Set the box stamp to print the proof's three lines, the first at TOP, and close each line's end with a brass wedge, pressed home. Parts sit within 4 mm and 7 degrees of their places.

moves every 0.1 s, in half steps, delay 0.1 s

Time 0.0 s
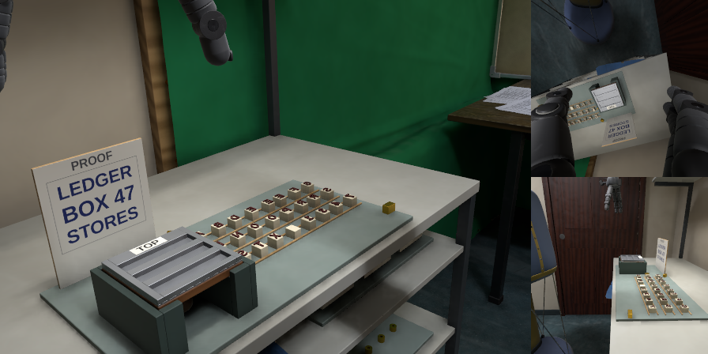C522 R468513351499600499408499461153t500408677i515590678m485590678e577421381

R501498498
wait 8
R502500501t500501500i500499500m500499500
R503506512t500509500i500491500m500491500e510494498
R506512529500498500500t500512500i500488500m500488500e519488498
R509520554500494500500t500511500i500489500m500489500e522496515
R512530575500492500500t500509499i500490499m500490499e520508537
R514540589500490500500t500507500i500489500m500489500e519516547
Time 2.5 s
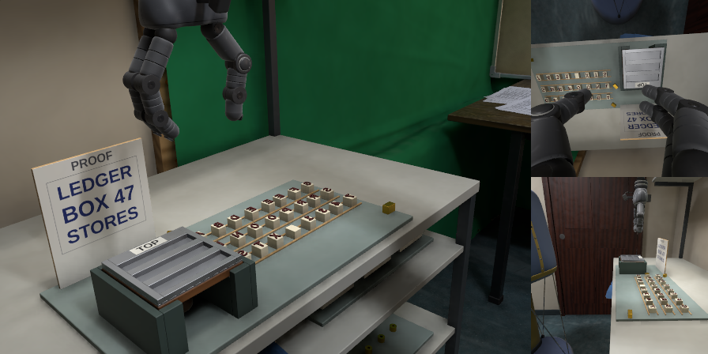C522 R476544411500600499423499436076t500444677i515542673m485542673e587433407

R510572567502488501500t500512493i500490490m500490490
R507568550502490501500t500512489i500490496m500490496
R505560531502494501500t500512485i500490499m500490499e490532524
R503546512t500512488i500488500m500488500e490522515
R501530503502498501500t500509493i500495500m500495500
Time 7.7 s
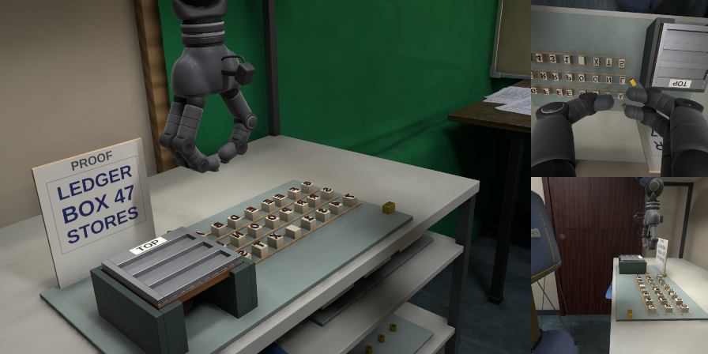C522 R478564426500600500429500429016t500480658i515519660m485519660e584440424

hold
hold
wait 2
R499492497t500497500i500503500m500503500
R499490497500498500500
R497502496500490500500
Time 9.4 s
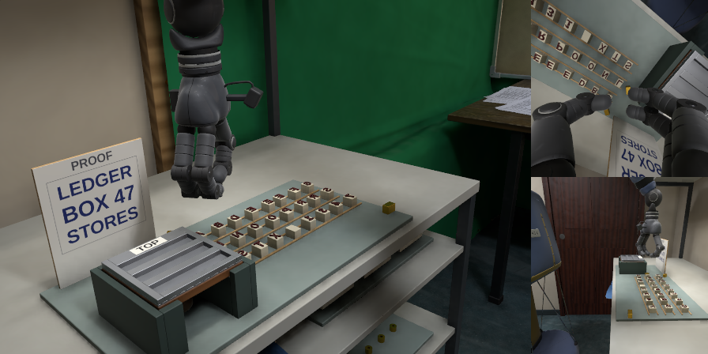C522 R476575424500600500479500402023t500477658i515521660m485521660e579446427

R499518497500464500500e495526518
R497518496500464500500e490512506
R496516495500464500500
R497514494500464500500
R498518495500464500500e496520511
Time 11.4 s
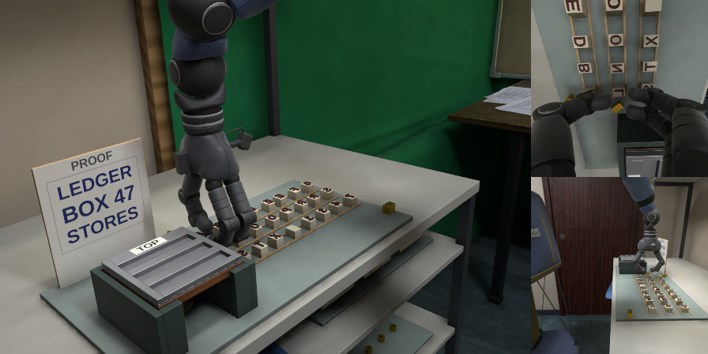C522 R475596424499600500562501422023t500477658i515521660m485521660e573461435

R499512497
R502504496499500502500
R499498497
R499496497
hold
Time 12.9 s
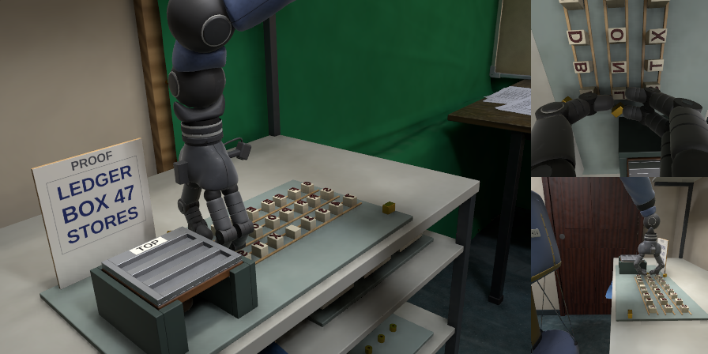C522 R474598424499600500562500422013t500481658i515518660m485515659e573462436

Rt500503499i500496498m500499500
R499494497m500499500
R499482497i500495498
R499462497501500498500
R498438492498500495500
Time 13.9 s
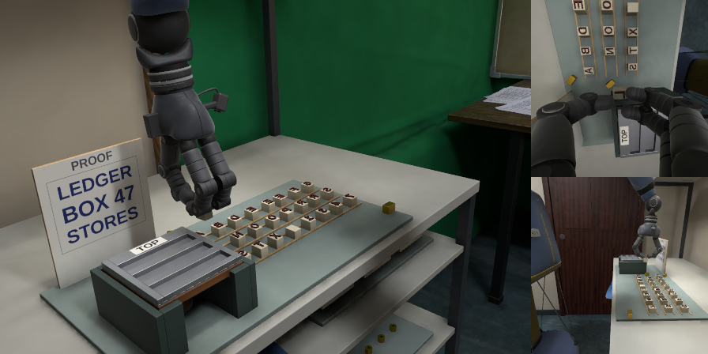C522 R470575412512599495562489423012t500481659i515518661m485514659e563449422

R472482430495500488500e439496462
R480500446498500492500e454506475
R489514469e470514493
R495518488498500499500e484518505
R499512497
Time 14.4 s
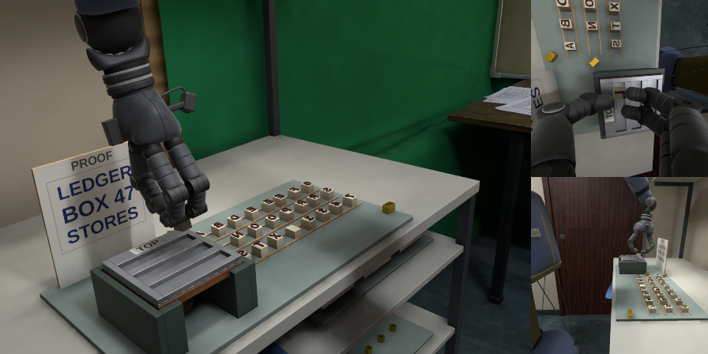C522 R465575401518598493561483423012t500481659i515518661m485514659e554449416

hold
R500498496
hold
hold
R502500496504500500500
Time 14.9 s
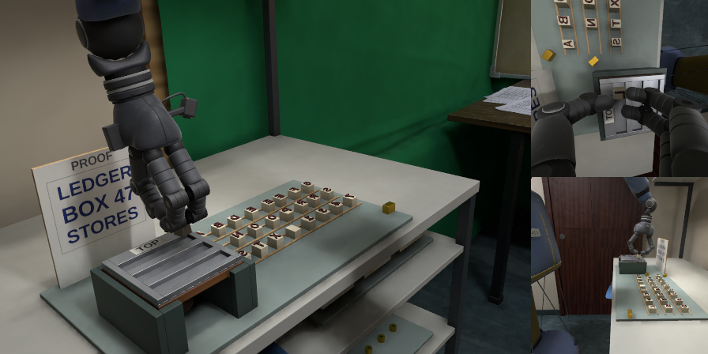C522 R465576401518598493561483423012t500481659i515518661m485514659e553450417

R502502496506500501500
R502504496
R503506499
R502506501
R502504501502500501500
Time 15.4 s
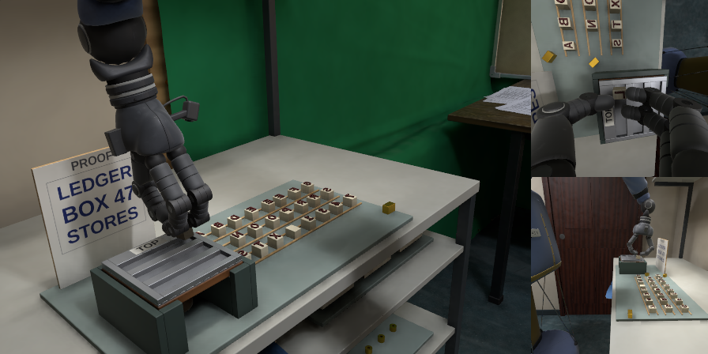C522 R466578401518598495561485423012t500481659i515518661m485514659e553450417

R501502498505500503500
R501502498510500508500
R504504497516500516500
R506504497519500519500
R506504497513500514500
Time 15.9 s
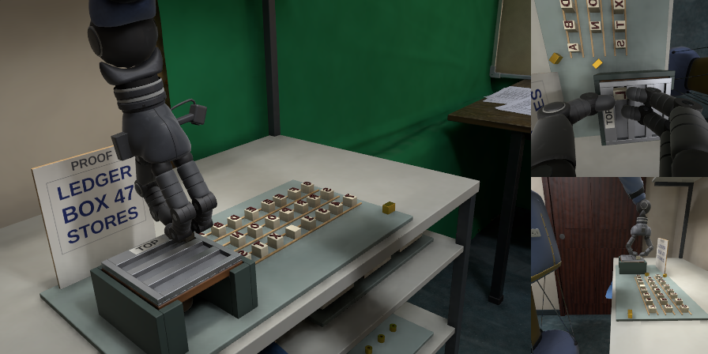C522 R467579401508599506562499422012t500482658i515519661m485514659e558448419

R501504498
hold
hold
hold
R502498496t500502499i500496498
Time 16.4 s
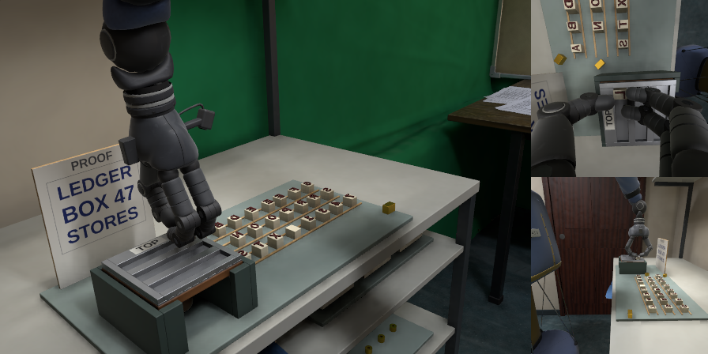C522 R467580401506600507562502422012t500481659i515518661m485514659e559448420

Rt500501500i500499500
Rt500499500i500501500m500501500
R499496497t500498500i500503500m500503500
R503486499t500496500i500504500m500504500
R510478503t500496500m500507501
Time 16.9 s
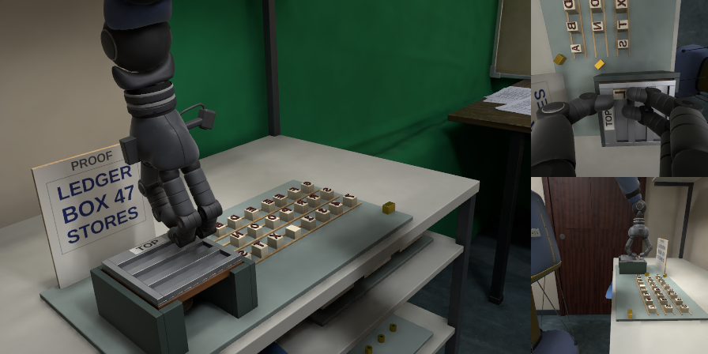C522 R467580401506600507562502422015t500480659i515520661m485515659e559448420

R526480519e534490509
R545492534496500503500i500501499e555498525
R558510548494500503500i500500499
R564530553493500505500m500501500
R554552543493498508500
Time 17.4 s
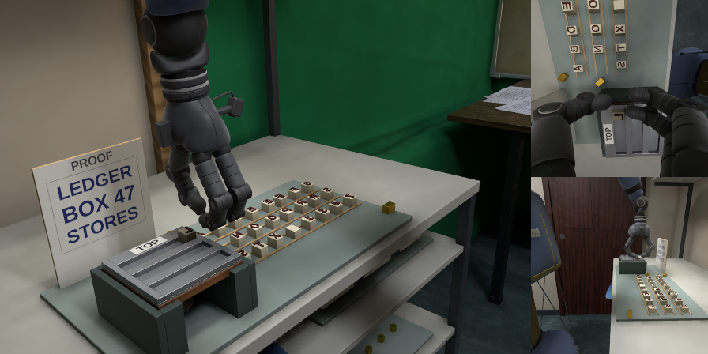C522 R477579410504600505562501422023t500477659i515522660m485521660e571447424

R538568530494498506500e543550551
R519568515495500504500e517546536
R506558501496500503500
R502542496
R502528496
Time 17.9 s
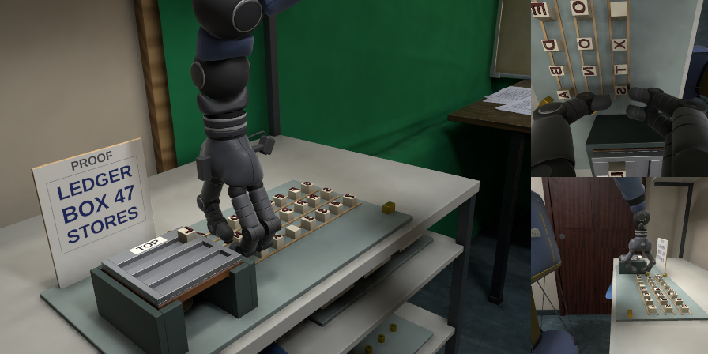C522 R484596416499600500563500422023t500477659i515522660m485521660e580460436

R501512498
hold
hold
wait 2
Rt500505500i500496500m500496500
Ri500495500m500495500
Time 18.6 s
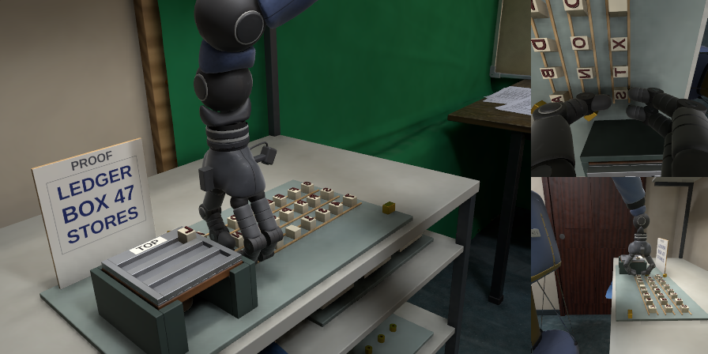C522 R484598416499600500563500422022t500477659i515521660m485521660e580461437

Rt500505500i500495500m500495500
Rt500504500i500495500m500495500
Rt500498500i500499500m500499500
Rt500500498i500498498m500500499
R499498497t500501498i500497498m500500499
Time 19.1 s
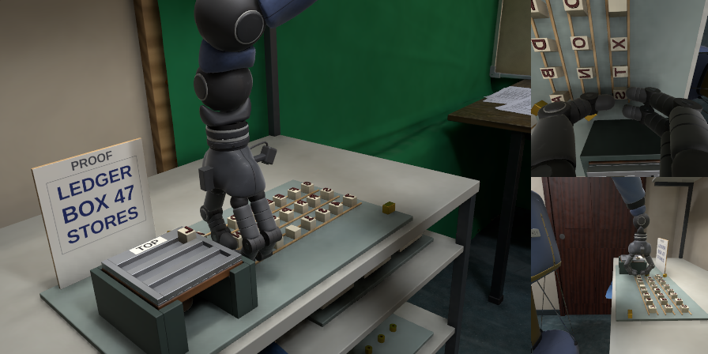C522 R484598416499600500563500422014t500481658i515518660m485516660e580461437

hold
Rt500503499i500496499m500498500
hold
R499494497
R500480496
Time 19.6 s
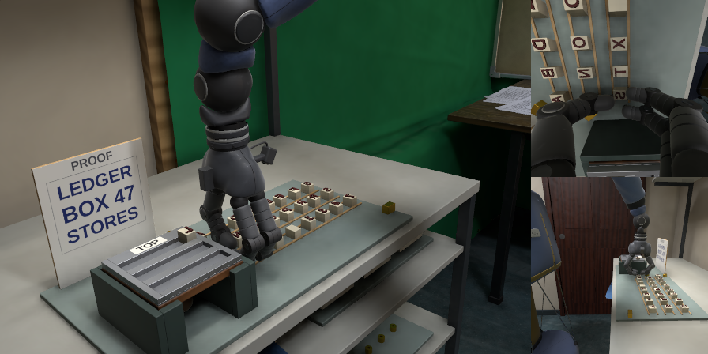C522 R484598416499600500563500422013t500481658i515518661m485514659e580461437

R499460493i500495498
R495438477499500497500m500499500
R488424455499500493500e484454466
R483420431499500490500e468450455
R481424419499500490500e460454453
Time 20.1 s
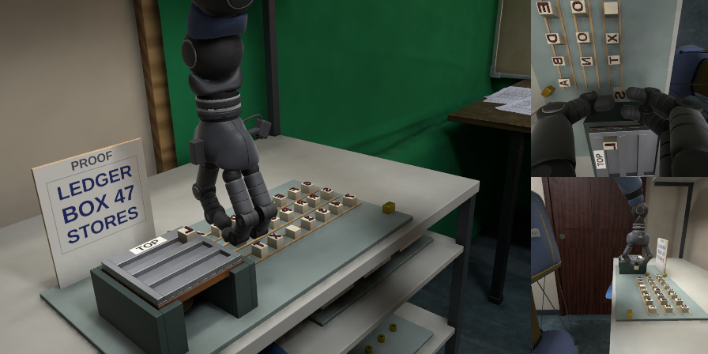C522 R483584410502600499563498422012t500481658i515518661m485513659e580454433

R480438416499498490500e458464456
R481452421499498490500e457474463
R484476434497500494500e462490474
R488498450497500496500
R495518472
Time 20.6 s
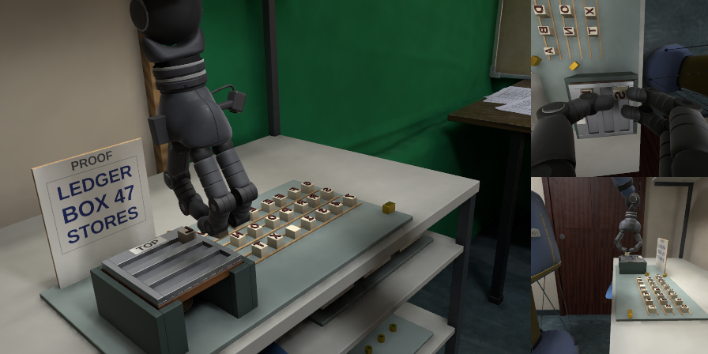C522 R479573390509600498563493422012t500481658i515518661m485513659e570444422

R499524490
R499516497
hold
hold
hold
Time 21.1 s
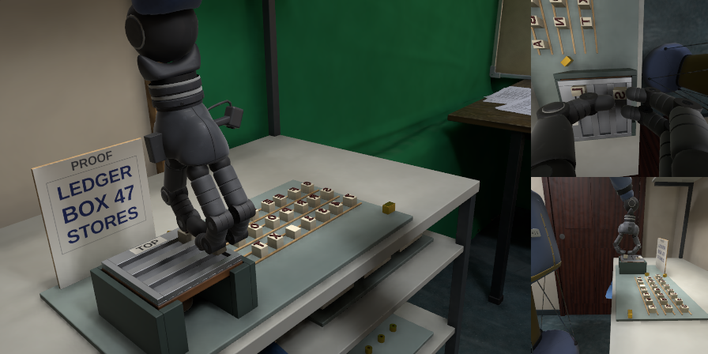C522 R478577388509600498563492423012t500481658i515518661m485513659e567446422

R501502498498500495500
R502506501499502490500
R499506502
R500504500
R503500499505500503500
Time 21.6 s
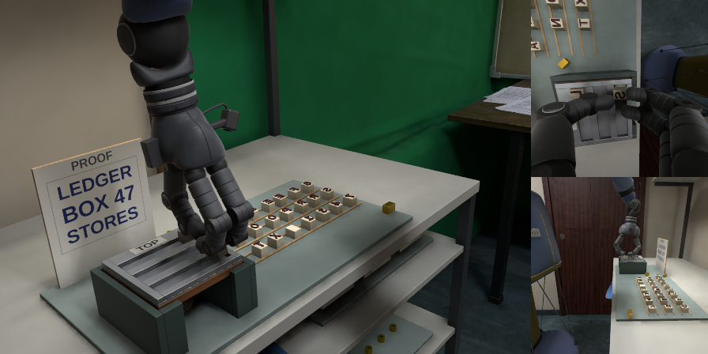C522 R478578389514599497562489422012t500481658i515518661m485513659e564447421

R503500499511500508500
R505500496516500516500
R506504494519500519500
R506504494513500514500t500502500m500499500
R502502496i500499500
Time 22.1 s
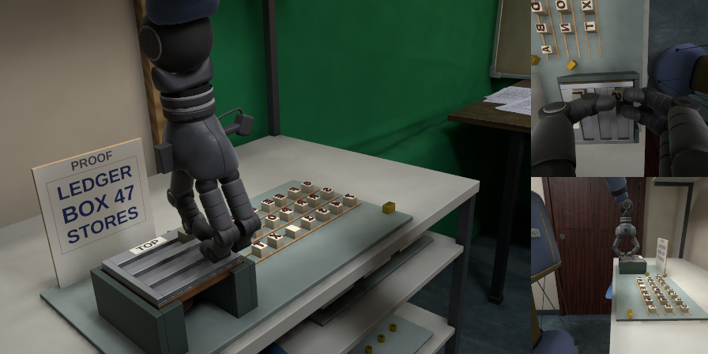C522 R479579388502600509562506422008t500484657i515514659m485513659e567445421

Ri500499500
Rt500501500i500498500m500499500
R499498497t500501500
hold
Rt500502500i500497500m500499500
hold
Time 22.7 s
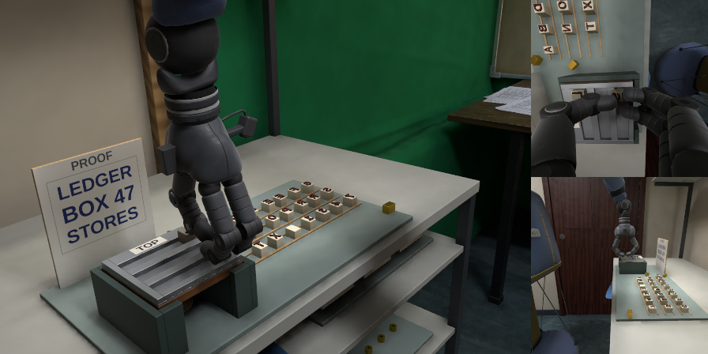C522 R479579389502600509562506422006t500485657i515514659m485512659e567445421

hold
Ri500497499
Rt500500499i500499499
Rt500499500i500501500m500501500
Rt500498500i500502500m500502500
Rt500496500i500503500m500504500
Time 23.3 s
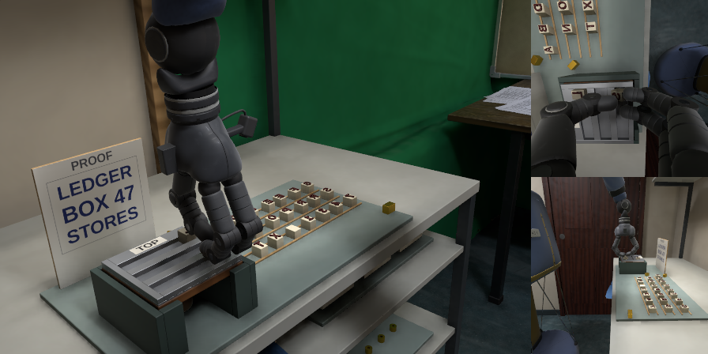C522 R479579389502600509562506422005t500486657i515514659m485511659e567445421

Rt500495500i500504500m500505500
Rt500497500
Rt500498501m500504501
Rt500499501
R499492497
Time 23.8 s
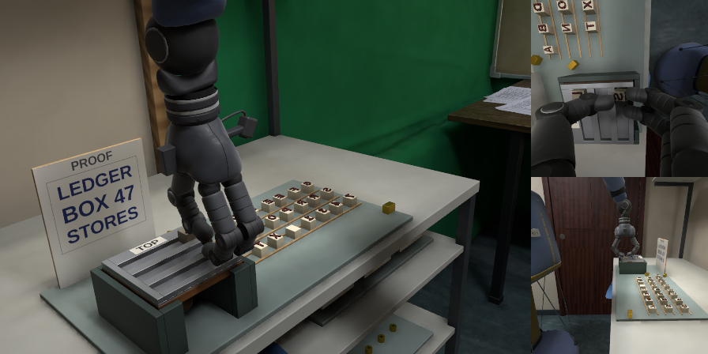C522 R479579389502600509562506422014t500481657i515518660m485517659e567445421

R498484499
R498470499m500501500
R499456497
R500446496
R502444496
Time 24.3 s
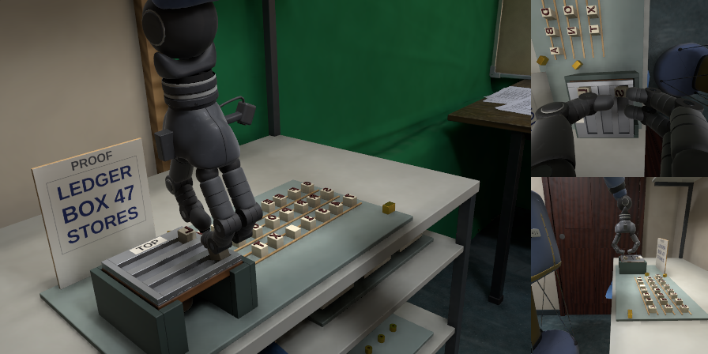C522 R479574389502600509562506422016t500480658i515519660m485518660e570443420

R500452500e515476485
R498466499
R497480496
hold
hold
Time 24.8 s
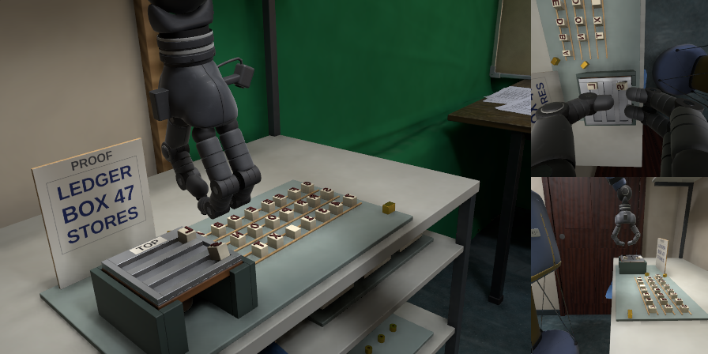C522 R479563389502600509562506422016t500480658i515519660m485519660e574437417

R498516499489498503500t500498500i500502500m500502500
R496532500481494506500
R496540503484496505500m500502500
R498538499
R499534493t500499500
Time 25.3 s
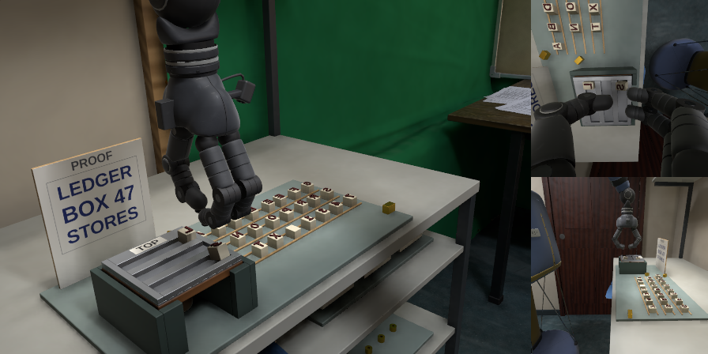C522 R479570389499600499564500423020t500478658i515520660m485521660e576445425

R499530493e489516508
R499526497
R501524498
R501520498
R499516497
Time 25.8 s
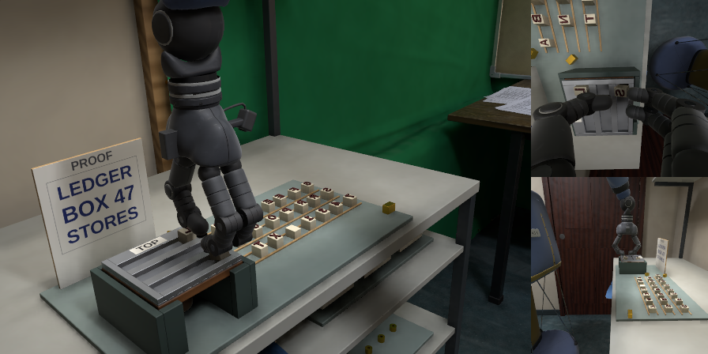C522 R479578389499600499564500423021t500478658i515520660m485521660e573449427

R499508497
R499504497
hold
hold
hold
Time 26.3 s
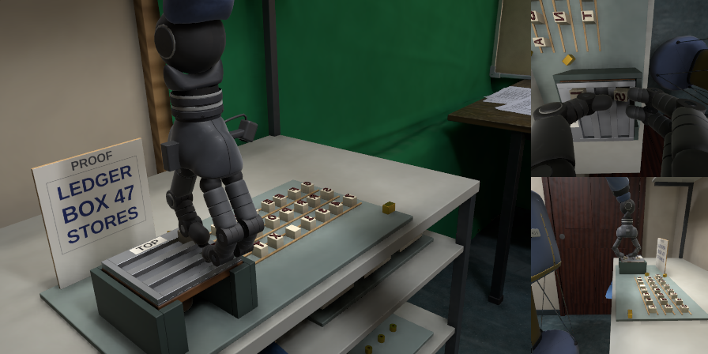C522 R479580389499600499564500423021t500478658i515521660m485521660e573450428

R500498496t500505500i500501500m500495500
hold
Rm500495500
Rt500499500i500499500m500500499
Rt500500499i500497499m500500499
Rt500501499m500500499
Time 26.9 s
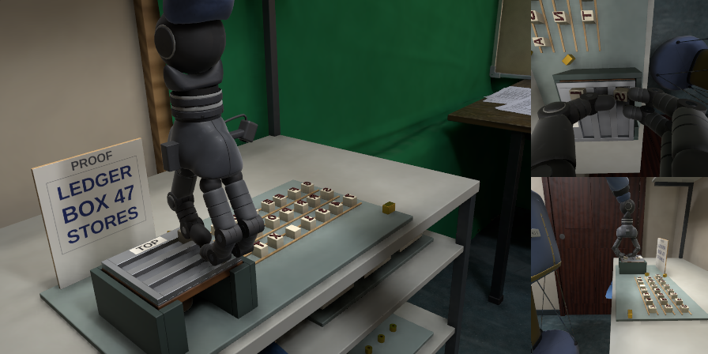C522 R479580389499600499564500423015t500481658i515521660m485517659e573450428

Ri500497499
Rm500499500
hold
Rm500499500
R499498497502500501500t500502499
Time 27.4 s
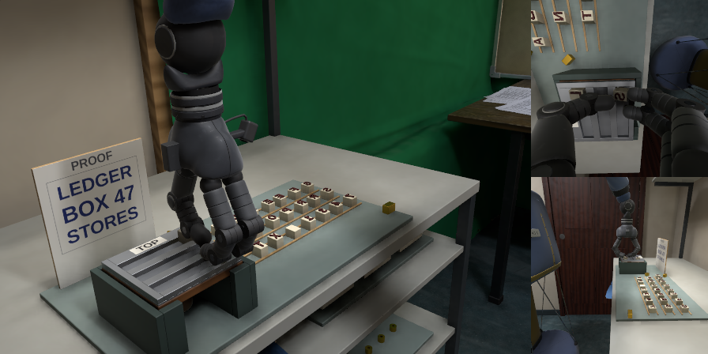C522 R479580389499600499564500423014t500481658i515520659m485516659e573450428

R499496497506500506500m500499500
R500494500512500511500
R503494499515500515500i500497499
R503496499516500516500i500496499
R503500499516500516500
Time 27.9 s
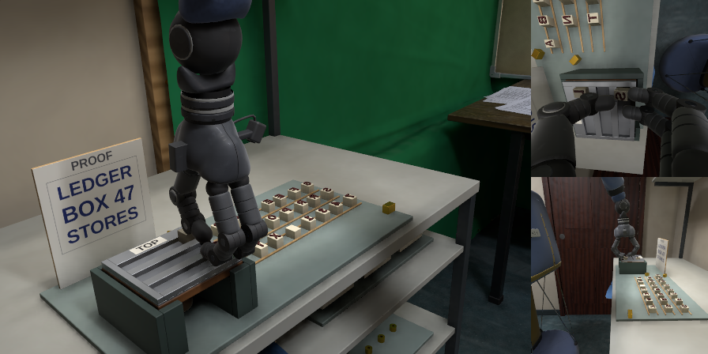C522 R479580389490599508563512423014t500482658i515521660m485515659e575448427

R504502497514500512500t500501500e506490494
R501502498508500507500
Ri500495498
Ri500496499
Rt500501499
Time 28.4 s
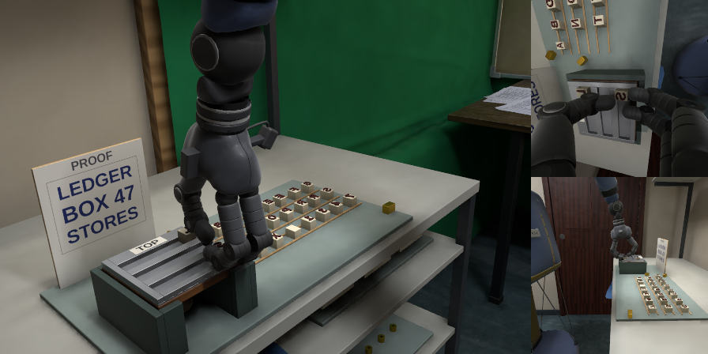C522 R479580389483597515562522425014t500482658i515522660m485515659e575446425

R499498497
hold
Ri500495498
hold
hold
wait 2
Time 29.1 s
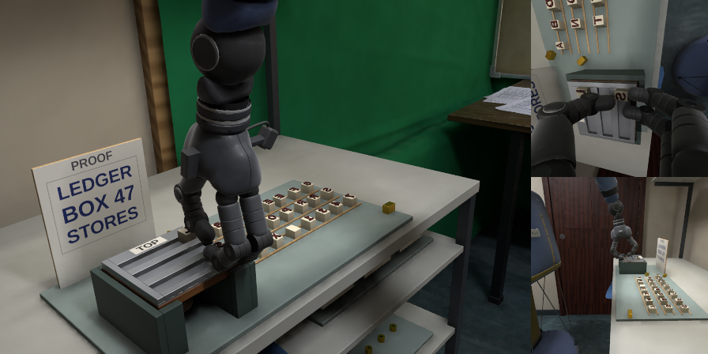C522 R479580389483597515562522425014t500482658i515522661m485515659e575446426

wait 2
Rt500501500i500498499
Rt500499500i500501500
Rt500498500i500502500m500502500
R499494497i500502500
R502482501500502500500t500498500m500502500
R502470508500506500500t500498500i500499499m500504500
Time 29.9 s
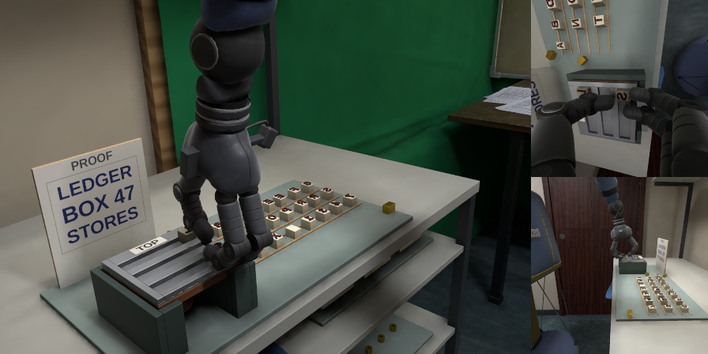C522 R479579390483597515561522424017t500481658i515524661m485517659e576445425

R505474532499516497500t500498501i500497500m500503501
R508486557497528496500i500497500m500503501
R507496566496534498500i500498500
R507502563496536498500t500499500e513514514
R508504557496538495500
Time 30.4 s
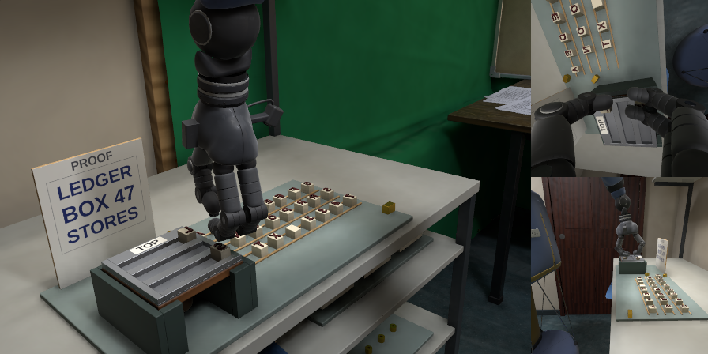C522 R481576404489598515542519411020t500479658i515521660m485520660e582447428

R506504551496538495500
R507506549496536498500
R507508549496536498500
R506508547496538498500
R506508547496538500500e505520516
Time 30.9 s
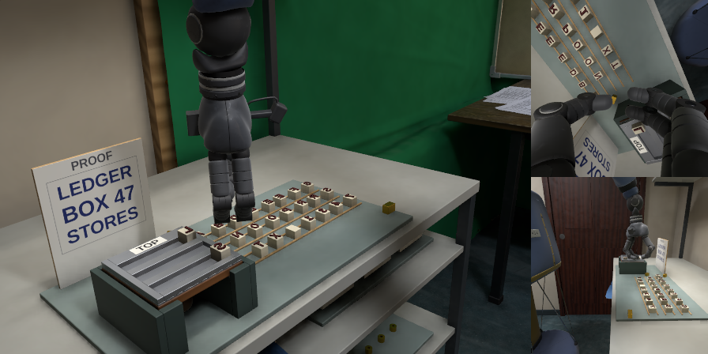C522 R483578416496599513513513402020t500478658i515521660m485520660e583451432

R505506546496536500500
R506506544496536500500
R506510544496536500500
R506510547496536500500
R508510548496536500500
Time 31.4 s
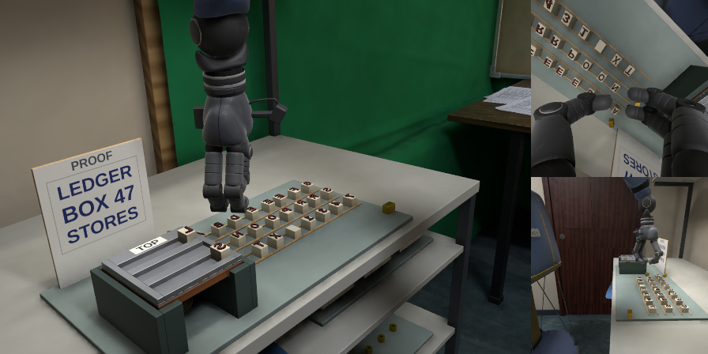C522 R485581429500600508479508403020t500478658i515521660m485520660e586456436

R506510547496536503500e513526518
R505512549496536503500e514526517
R506512551496536503500
R509516555496536503500
R510520558496536503500
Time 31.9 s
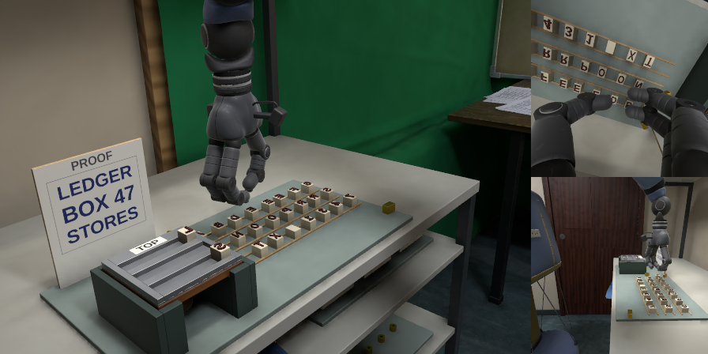C522 R487585445500600503445502417020t500478658i515521660m485520660e591465442

R510526558496534503500
R508530552496528503500
R505532532499516502500
R501526510
R499514497
